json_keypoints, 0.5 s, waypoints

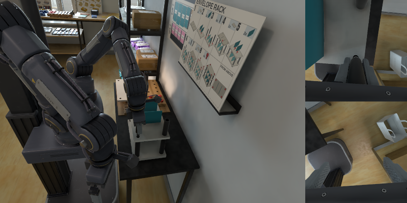R 207 -451 241, 0 0 -100, -33 -94 0, 110. L 344 -212 218, 10 0 -99, 1 -100 0, 24. Base. Camera 250 -751 772, 21 78 -59, 98 -19 9
{"right": {"points": [207.0, -450.6, 361.2, 228.8, -389.1, 241.3, 186.0, -511.9, 241.1]}, "left": {"points": [332.0, -211.7, 337.1, 344.7, -234.0, 217.8, 344.1, -189.7, 217.7]}, "base": [0.0, 0.0, 0.000]}

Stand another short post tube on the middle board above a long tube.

{"right": {"points": [207.1, -450.7, 361.0, 228.9, -389.3, 241.0, 186.2, -512.1, 240.9]}, "left": {"points": [333.2, -211.6, 329.0, 345.7, -232.3, 209.7, 345.1, -191.3, 209.6]}, "base": [-0.1, 0.1, 0.000]}
